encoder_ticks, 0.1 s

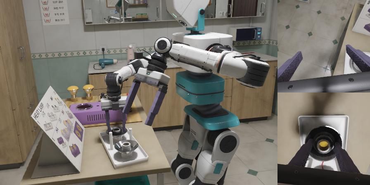R joints 70 -5 -74 57 -116 94 154, 510 54 59, 0 0 -100, -100 8 0, 62. L joints 95 77 -79 118 -108 89 59, 490 403 269, 47 17 -87, 34 -94 0, 128. Torso joints 383. Base. Camera 697 1232 625, -24 -92 -30, -96 26 -4
2847,1987,1205,2700,726,3112,3795,62,3133,2920,1148,3386,824,3058,2720,128,383,0,0,2048

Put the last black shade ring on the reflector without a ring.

2858,1989,1212,2709,733,3127,3801,62,3133,2921,1148,3386,824,3058,2721,128,383,0,0,2048
